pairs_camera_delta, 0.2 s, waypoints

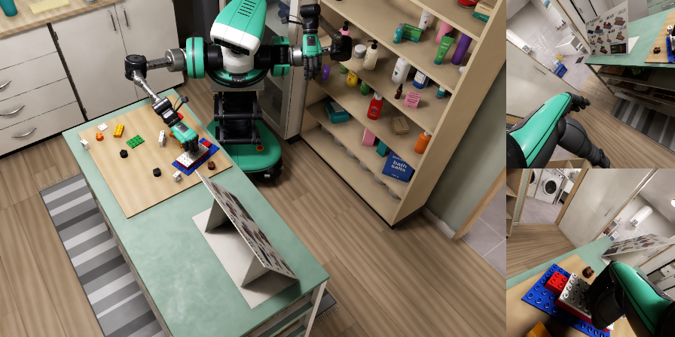R -242 -77 1807, 15 72 68, 76 36 -54, 0, tips 21 44 80, 18 46 124, 6 43 75, -10 40 67, -22 38 59. L 214 -413 1798, -1 63 77, -7 -77 63, 96, tips 15 12 123, 21 -106 124, 4 -106 125, -13 -107 122, -28 -104 102. Base. Camera 1412, 1 -63 -78

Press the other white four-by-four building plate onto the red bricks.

R: position x=+0 y=+2 z=+4 rotation rx=+0.3 ry=-0.5 rz=+0.3 thumb thumb_x=+0 thumb_y=+0 thumb_z=+0 index index_x=-1 index_y=+5 index_z=+1 middle middle_x=+0 middle_y=+0 middle_z=+0 ring ring_x=+0 ring_y=+0 ring_z=+0 little little_x=+0 little_y=+0 little_z=+0 | L: position x=+0 y=-1 z=+0 rotation rx=+0.0 ry=+0.0 rz=+0.0 thumb thumb_x=+0 thumb_y=+0 thumb_z=+0
